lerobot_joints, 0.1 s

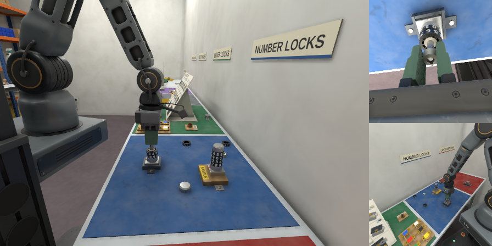R joints 78 19 136 0 25 -5, 122 -303 98, 0 0 -100, -96 -29 0, 19. Torso joints 529. Base. Camera -374 -503 338, 93 18 -32, 20 -98 5
{"j1.pos": 78.5, "j2.pos": 18.8, "j3.pos": 136.2, "j4.pos": 0.0, "j5.pos": 25.3, "j6.pos": -5.3, "grip.pos": 20, "t1.pos": 529.2, "forward.pos": 0.0, "left.pos": 0.0, "turn_left.pos": 0.0}

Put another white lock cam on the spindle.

{"j1.pos": 78.5, "j2.pos": 19.7, "j3.pos": 136.2, "j4.pos": 0.0, "j5.pos": 24.3, "j6.pos": -5.3, "grip.pos": 0, "t1.pos": 529.2, "forward.pos": 0.0, "left.pos": 0.0, "turn_left.pos": 0.0}
